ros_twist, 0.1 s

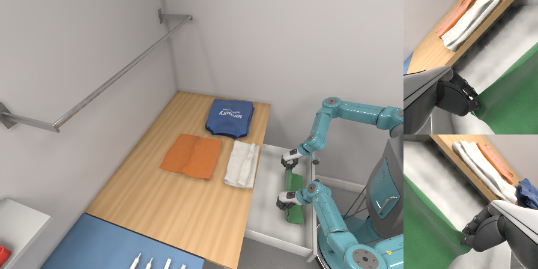R 519 -119 760, -11 -1 -99, 99 5 -11, 2, tips 15 34 125, 22 50 126, 5 51 126. L 524 123 760, -12 1 -99, -99 7 12, 1, tips 16 -36 125, 21 -53 126, 2 -52 125. Base. Camera 702 689 1730, 26 -67 -69, -95 -31 -6

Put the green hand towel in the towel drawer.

right_twist: {linear: {x: 0.056, y: -0.002, z: -0.067}, angular: {x: 0.01, y: 0.06, z: -0.01}}
right_gripper: {position: 0.000}
right_thumb: {thumb_x: 0.000, thumb_y: 0.000, thumb_z: 0.000}
right_index: {index_x: 0.000, index_y: 0.000, index_z: 0.000}
right_middle: {middle_x: 0.000, middle_y: 0.000, middle_z: 0.000}
left_twist: {linear: {x: 0.052, y: 0.003, z: -0.065}, angular: {x: 0.00, y: 0.08, z: 0.00}}
left_gripper: {position: 0.000}
left_thumb: {thumb_x: 0.000, thumb_y: 0.000, thumb_z: 0.000}
left_index: {index_x: 0.000, index_y: 0.000, index_z: 0.000}
left_middle: {middle_x: 0.000, middle_y: 0.000, middle_z: 0.000}
cmd_vel: {linear: {x: 0.000, y: 0.000}, angular: {z: 0.00}}
